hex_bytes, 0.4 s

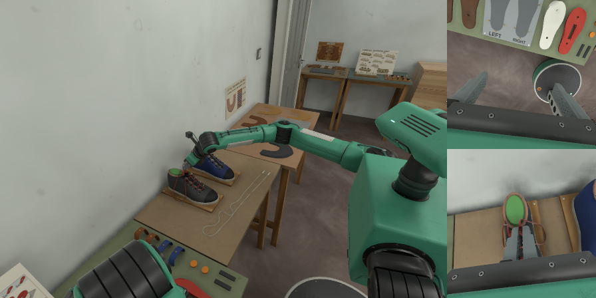R -185 650 862, -55 79 27, 46 2 89, 5. L -103 450 117, 0 100 0, 40 0 91, 110. Base. Camera 817, -1 54 84, 100 2 0

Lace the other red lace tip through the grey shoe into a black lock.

7A48078768107FD7E8FFF800800800800800800000800800800
